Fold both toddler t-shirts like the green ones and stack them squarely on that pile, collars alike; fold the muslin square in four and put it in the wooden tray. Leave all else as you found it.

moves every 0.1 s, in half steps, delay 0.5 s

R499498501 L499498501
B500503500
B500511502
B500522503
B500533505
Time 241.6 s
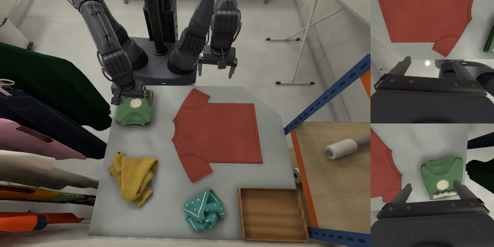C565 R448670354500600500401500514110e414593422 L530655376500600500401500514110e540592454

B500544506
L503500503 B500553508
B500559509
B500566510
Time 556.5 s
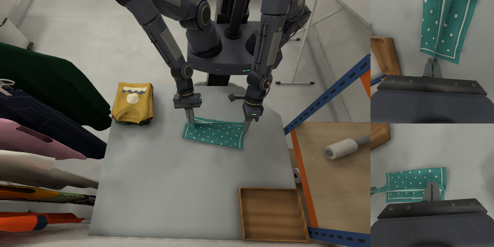C565 R506692341515579441405528513001e462579396 L563692331493587450512550586002e567572396

L505508507
hold
hold
hold
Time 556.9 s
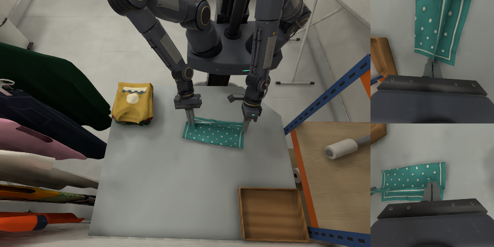C565 R506697343516579441405528513001e459584393 L564698333493587450512550586002e562576396

R500500508 L503500506
R501500514 L503500508
R502500518 L503500508
R502500515500500500510 L503498508500500500510
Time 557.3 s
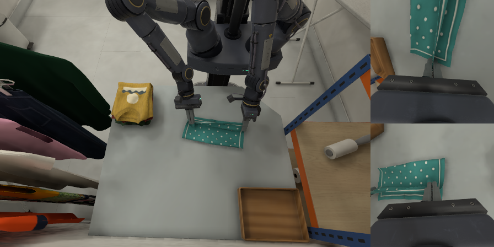C565 R506700344516579441405528513001e458587392 L564700334493587450512550586002e560578396

R502500513500500500507 L503498508500500500506
R500498508500500503512 L502498507500500500512
R502498507 L503498506
R503498506500500500517 L503496506500500500515
R502498507 L502496507
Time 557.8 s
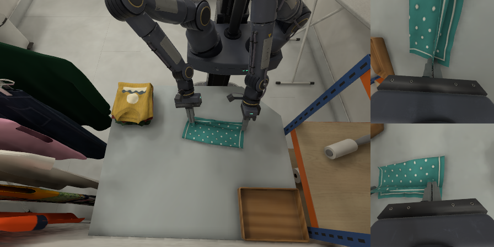C565 R507700346516579441405528513001e457587392 L564700335493587450512550586002e559578397

R502498507500500500512 L502496507500500500518
R503496508 L502494507
R503496508 L503494508
R502494510 L503494511
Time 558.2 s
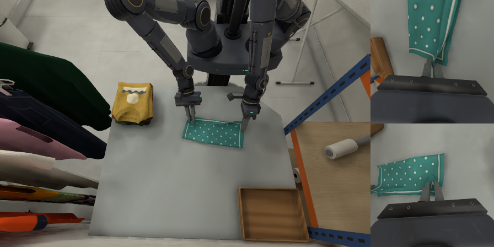C565 R507699348515579441405527513007e457587393 L564700336493587451512550586006e559578397

R503492511 L503492511
R505488513 L503488511
R503484514500500500503 L505484513500500500503
R502478518e499480521 L505478518
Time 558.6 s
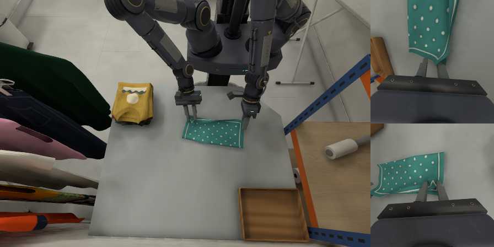C565 R507699349515580441405528513023e457587393 L564699338493587451512550586024e559577399

R502472524e503474530 L506472522
R502466524e508466532 L508466524
R504464520e514462532 L509466519
R503464517e517460535 L509464517
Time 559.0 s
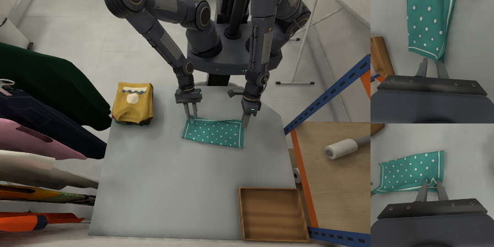C565 R507698351515580441405528513023e457585394 L565697340493587451512550586024e559576400

R502464515e520460540 L508464515
R503462514e523458543 L508462515
R502460513 L506460514
R502458510 L508460512
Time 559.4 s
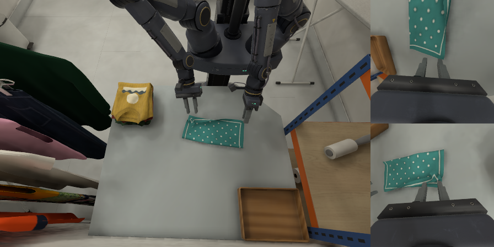C565 R507693355515580441405528513026e458580400 L566692343493587451512550586027e562570405

R502460510 L508462512
R503466506 L506468508
R502474504 L503476506
R500486500 L503486503
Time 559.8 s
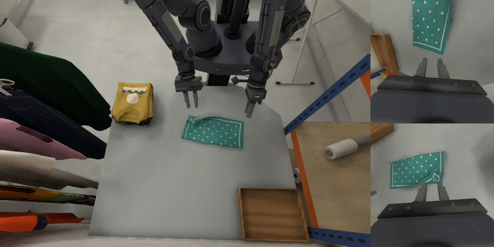C565 R507685358515580441405528513026e462571408 L567685346493587451512550586027e569564410

hold
hold
hold
R504502493506500503500 L500500500500504500500
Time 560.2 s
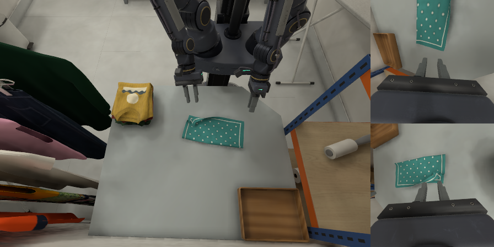C565 R508678360515580441405528513026e468563418 L568677349493587451512550586027e577558416

R505504483510498504500 L500500497501508499500
R509508473514498505500 L500500494503510497500
R507512469519498506500e542492460 L500500494503510497500
R510512468519496506500e556490457 L498502493501510499500
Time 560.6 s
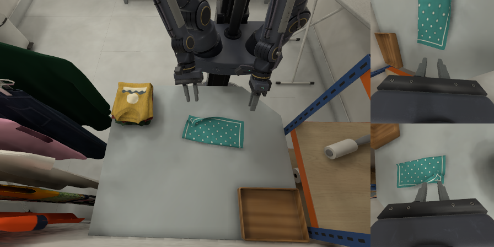C565 R507676360515580441405528513026e469561420 L568675349493587451512550586027e578557417

R509510476516496504500e564488464 L500502494501510499500
R506504476510498504500e551492471 L501500496501510499500
R503504479509500505500e502508477 L501500496500508497500
R504508484512500505500e470520480 L500500494500508497500
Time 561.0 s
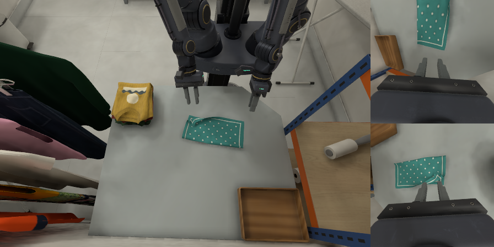C565 R508677356514583447404525514026e473560416 L568676348492587452516549586027e580557414

R504510490513498504500e465524479 L498500496501508499500
R506512481516496504500 L498502493503514497500
R507520471523496508500 L497504486505522494500
R506528467529496507500 L495506479507528493500
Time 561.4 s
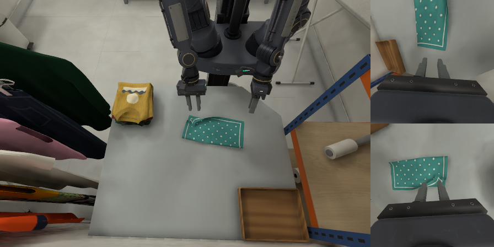C565 R509679350512589457403520514026e485558409 L568676346490588454523547585027e584556411

R505530472529496507500 L496506477507532493500
R502532477523496508500 L496506477505534491500
R501538482519498506500 L496506477505534491503
R499542483517498505500 L494506478507534493500
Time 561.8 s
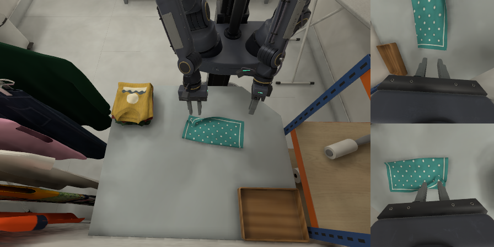C565 R510682346509593465402515515026e479563404 L567676345488589455530546584027e587556408

R498542485516500506500 L495506476508534491500
R500536489514500505500 L495506476507534493500
R500532494512500505500 L494506478507534493500
R500524500507500504500 L494506478507534493500
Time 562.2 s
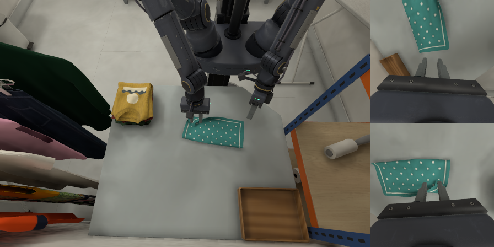C565 R511688340505599484401507514026e475573391 L566678340485591462551540577027e599558397

R500518506 L494506478507534493500
R502512507e507504493 L495508479505534491500
R502508507e507502495 L494508478505534491500
R502504507e504500498 L494506478507534493500
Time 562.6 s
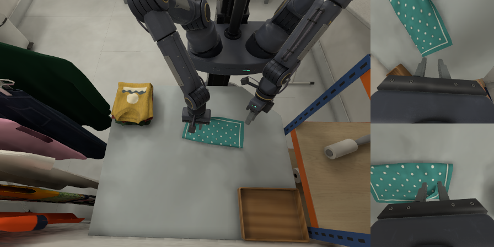C565 R510698336501600498401502514026e476583380 L565680334482594472572532561030e613565384

R500502508e501500499 L495506476508534491500
R500500511 L495506476507534490500
R501500514 L494506478505534491500
R502500518 L495506479505532491500
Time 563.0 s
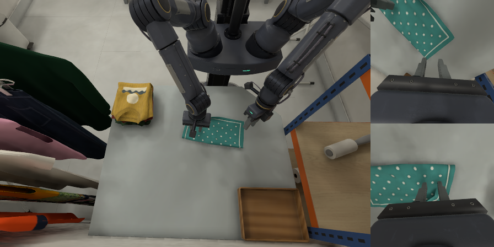C565 R510701336500600500401500514026e477585378 L564681330482596480586525545030e617570378

R502498518 L495506479507532493500
R501498520 L496506480505528494500
R502498521 L497504483505524494503
R502498521 L497502486503520494500
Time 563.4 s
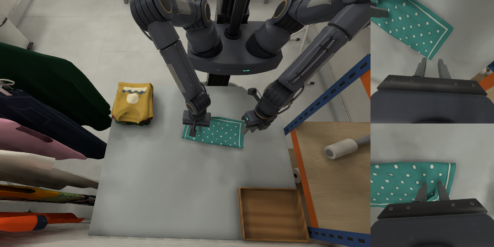C565 R510702338500600500401500514026e478584378 L562683324485598489596517524030e618577371

R501498523 L495502487501518496500
R501498523 L497502492503514497500
R502498524 L498502493503512497500
R502500524
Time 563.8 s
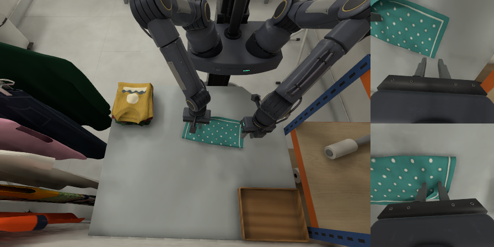C565 R511702342500600499401500514026e478582380 L561684319489599497599511500030e617585365

R501500523
R499498524
R498498526
R497498527
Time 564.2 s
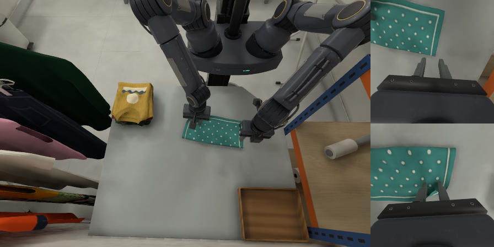C565 R511702346500600499401500514026e478581381 L560685316492600501599508489033e615589362

R498500526
R498500526
R498498526
R498496526500500500497
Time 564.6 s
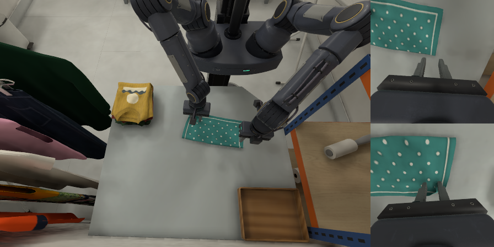C565 R511702351500600499401500514026e478579383 L560685316493600501599507487033e615589362

R500492527500500500509e506488511
R501488523e505486513
R502482518e502486515
R505474513
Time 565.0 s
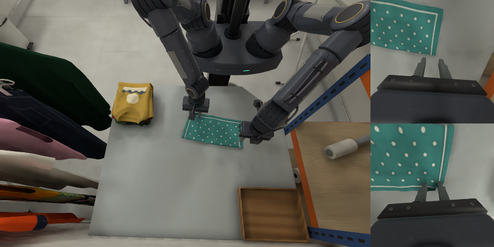C565 R510702356500600500401500514026e478577384 L560685316493600501599507487033e615589362

R509464511
R510462507
R510464504
R506478503
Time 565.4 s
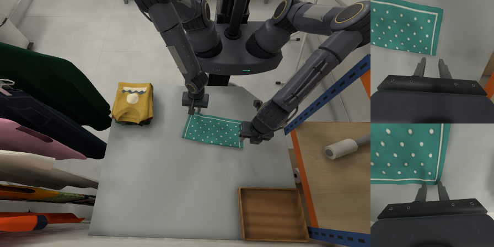C565 R510701360500600499401500514026e479575386 L560685316493600501599507487033e615589362

R501490501
hold
R501498501
hold
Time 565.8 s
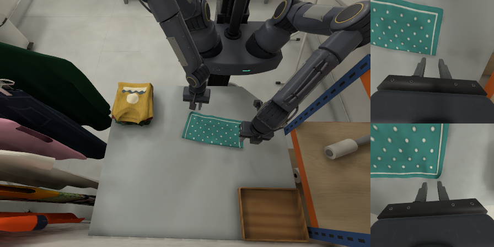C565 R511694362500600499401500514026e478571392 L560685316493600501599507487033e615589362

R506496500
R510496498499500501500
R518492495496500502500
R527490492493500502500
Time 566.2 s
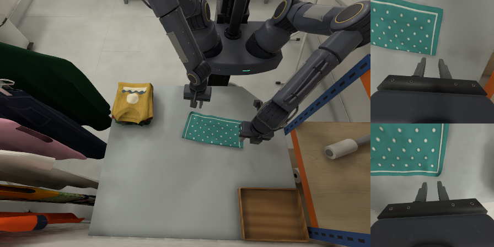C565 R512692362500600500401500514026e478570394 L560685316493600501599507487033e615589362

R536488490493498502500
R543488488492498503500
R549488485490500502500
R552490483489500503500
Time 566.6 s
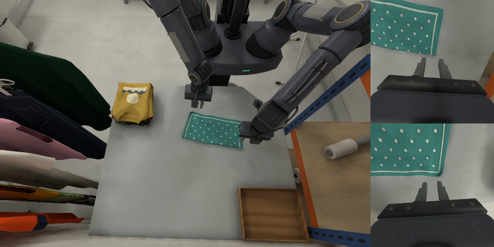C565 R513691361499600499401499514026e479569393 L560685316493600501599507487033e615589362

R553490481489500503500
R555492482489500503500e550496484
R553494484489500503500
R555496482489498503500
